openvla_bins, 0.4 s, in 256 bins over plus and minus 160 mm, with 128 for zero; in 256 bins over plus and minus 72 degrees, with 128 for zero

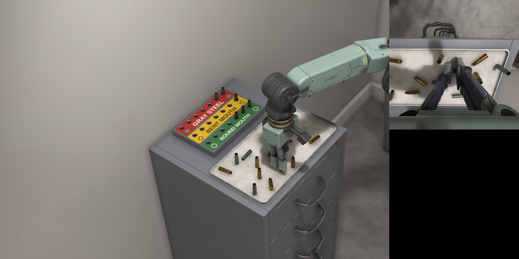R 231 84 1604, 11 73 68, -66 56 -50, 8. Base. Camera 1998, -10 -73 -68

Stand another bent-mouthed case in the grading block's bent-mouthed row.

108 80 129 128 128 128 11 128 128 128
